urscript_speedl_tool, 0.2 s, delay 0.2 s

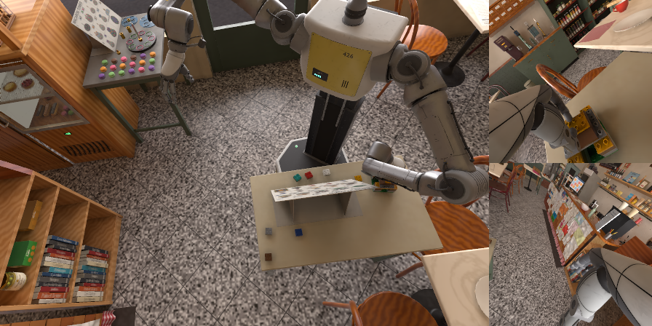R -318 713 698, 0 100 0, -58 0 -82, 104, tips 9 -10 133, 25 112 135, 6 113 135, -11 113 131. L 563 1177 501, 0 100 0, -100 0 6, 5, tips 17 -35 123, 18 -66 124, 7 -48 73, -11 -45 65. Base. Camera 1268, -10 88 46, 99 11 0

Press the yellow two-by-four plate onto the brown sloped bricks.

speedl(in_tool([0.000, 0.000, 0.000, 0.00, 0.00, 0.00]), a=5) # right
rq_move(0) # right
set_thumb([0.000, 0.000, 0.000]) # right
set_index([0.000, 0.000, 0.000]) # right
set_middle([0.000, 0.000, 0.000]) # right
set_ring([0.000, 0.000, 0.000]) # right
speedl(in_tool([-0.005, -0.001, 0.015, 0.00, 0.00, 0.00]), a=5) # left
rq_move(254) # left
set_thumb([0.000, 0.000, 0.000]) # left
set_index([0.000, 0.000, 0.000]) # left
set_middle([0.000, 0.000, 0.000]) # left
set_ring([0.000, 0.000, 0.000]) # left
set_base([0.000, 0.000, 0.00])
